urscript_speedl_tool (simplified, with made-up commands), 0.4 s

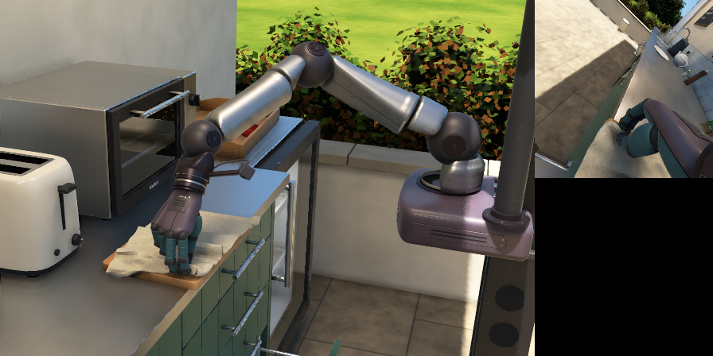R -132 593 1115, 0 100 1, -32 1 -95, 0, tips 16 42 122, 23 56 124, 6 55 124, -10 40 59, -21 40 53. Camera 1535, 1 35 94, 100 -3 0

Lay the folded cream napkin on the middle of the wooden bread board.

speedl(in_tool([-0.001, 0.002, -0.005, 0.00, 0.00, 0.00]), a=5)
rq_move(255)
set_thumb([0.002, 0.010, -0.003])
set_index([0.001, -0.007, -0.001])
set_middle([0.000, -0.006, 0.000])
set_ring([-0.002, 0.003, -0.003])
set_little([-0.001, 0.002, -0.002])
